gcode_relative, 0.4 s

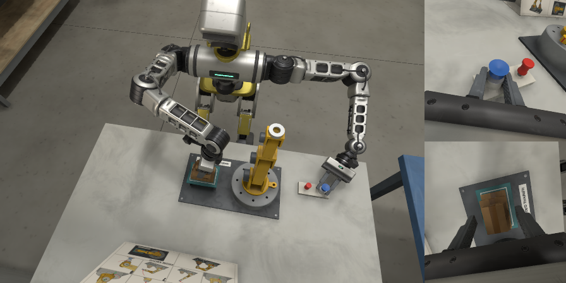R 459 -30 146, 0 -26 -97, -100 2 -1, 70. L 440 446 34, 77 -47 -42, -52 -85 0, 28. Base. Camera 809 73 973, -48 -9 -87, -16 99 -1

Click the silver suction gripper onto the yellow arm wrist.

T1 G91 G1 X0.5 Y-0.6 Z29.6 A0.0 B0.0 C4.0 S70.2
T2 G91 G1 X0.2 Y-4.9 Z37.0 A0.0 B-0.3 C-1.2 S18.8
